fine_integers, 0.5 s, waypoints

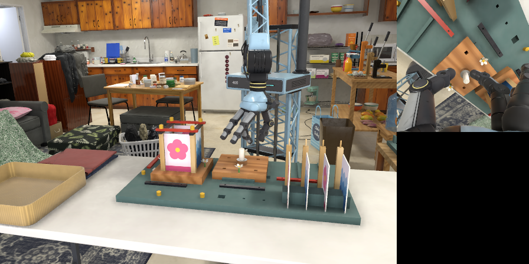R 616 350 176, 4 -1 -100, 95 -31 4, 32, tips 0 -29 176, 30 124 157, 0 26 178, -30 125 157. Base. Camera 1642 988 542, -71 -64 -27, -66 75 -3
61623,35035,17622,25164,18351,385,3172,0,-2882,17572,3034,12409,15720,0,2620,17803,-3034,12463,15680,0,0,0

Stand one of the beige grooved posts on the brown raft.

62330,45485,21681,18816,24799,587,3189,0,-2865,17576,3034,12394,15744,0,2606,17809,-3034,12455,15689,3,0,-1
